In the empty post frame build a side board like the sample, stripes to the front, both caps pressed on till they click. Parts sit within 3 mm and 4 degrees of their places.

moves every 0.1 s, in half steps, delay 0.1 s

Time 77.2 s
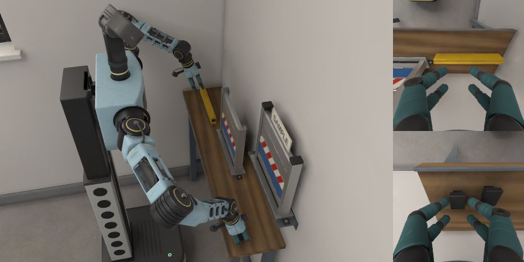C544 R540819439534594507480500598029t519477631i519522631m481523631r481477631e481713399 L499778624532595506481500598038t519527631i519473631m481472631r481527631e412703642

Rt500506500i500494500m500495500r500505500
Rt500501500i500499500m500495500r500505500
Rt500511496i500483494m500485495r500515495
Rt500519491i500470485m500474487r500526487
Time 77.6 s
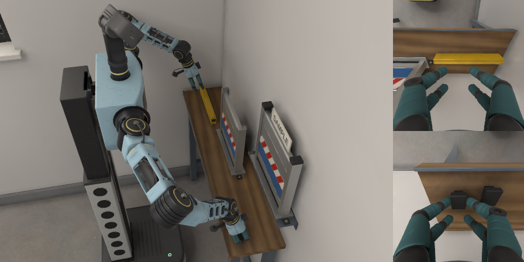C544 R540818439534594507480500598024t519480632i519520632m481517631r481483631e481713399 L499778624532595506481500598038t519527631i519473631m481472631r481527631e412703642

Rt500521490i500467482m500474485r500526485
Rt500518492i500471486m500486492r500514492
Rt500515494i500474488m500490495r500510495
Rm500491495r500509495
Rt500514495i500475489m500492496r500508496
Ri500476489
R498486499m500492496r500508496
R498464499t500514495
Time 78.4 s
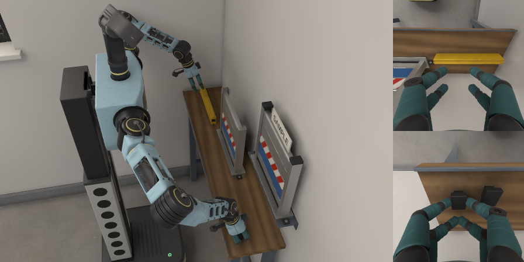C544 R540819439534594507480500598021t519482631i519519631m481506627r481494627e481713399 L499778624532595506481500598038t519527631i519473631m481472631r481527631e412703642

R497432501
R498402508
R494388525
R492388554t500513495i500477490m500493496r500507496
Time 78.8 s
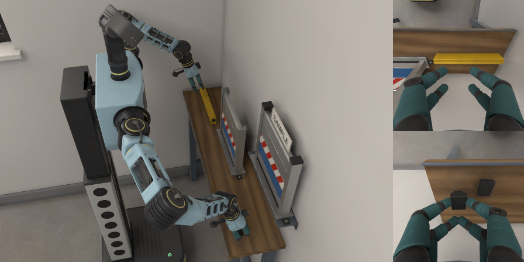C544 R540809440534594507481500598021t519482631i519519631m481506627r481494627e476710396 L499778624532595506481500598038t519527631i519473631m481472631r481527631e412703642

R488396578
R487404596
R487408603
R486410607t500514495i500476489m500492496r500508496
